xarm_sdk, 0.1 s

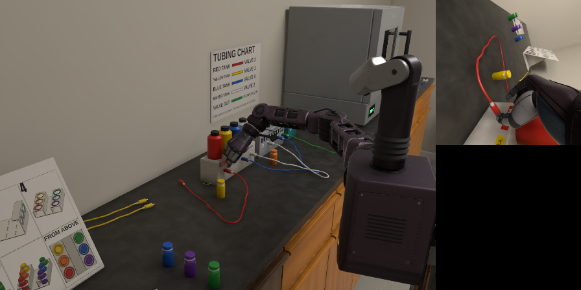R 509 -475 85, 44 -9 -89, 20 98 0, 18, tips 13 18 104, 13 61 105, 6 36 62, -8 34 56, -18 33 49. Base. Camera 129 819 653, 30 -89 -35, -95 -32 1
arm.set_servo_cartesian([508.6, -475.1, 84.7, -179.9, 26.9, 168.6])
arm.set_gripper_position(188)
arm.move_thumb(12.7, 18.1, 104.4)
arm.move_index(12.9, 60.8, 105.2)
arm.move_middle(5.5, 36.1, 62.4)
arm.move_ring(-8.1, 33.7, 55.6)
arm.move_little(-17.8, 33.1, 48.6)
base.move(0.0, 0.0, 0.0)

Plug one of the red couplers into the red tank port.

arm.set_servo_cartesian([508.7, -475.1, 84.6, -179.9, 26.9, 168.6])
arm.set_gripper_position(420)
arm.move_thumb(12.7, 1.1, 105.4)
arm.move_index(15.9, 78.9, 106.2)
arm.move_middle(4.5, 45.1, 89.4)
arm.move_ring(-8.2, 33.9, 55.0)
arm.move_little(-17.8, 33.1, 49.6)
base.move(0.0, 0.1, 0.0)
